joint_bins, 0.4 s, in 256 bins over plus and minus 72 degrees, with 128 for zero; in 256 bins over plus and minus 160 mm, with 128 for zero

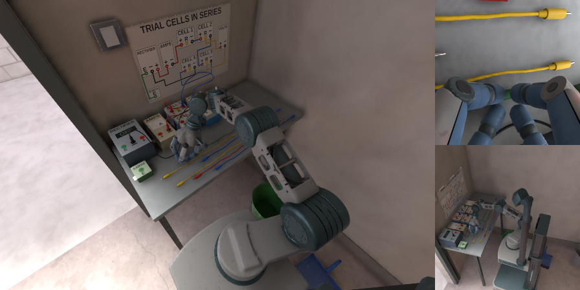R joints 109 -104 62 51 -56 59 -4, 498 -26 29, -3 43 -90, 65 69 31, 15, tips 0 -17 158, 17 0 157, 0 17 157, -16 0 158. Torso joints 529. Base. Head -34 50. Camera 4 120 697, 53 -36 -77, -56 -83 0

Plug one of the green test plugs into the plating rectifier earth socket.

128 128 129 128 128 128 128 0 128 135 125 117 128 122 128 117 122 139 128 122 126 128 128 128 128 128
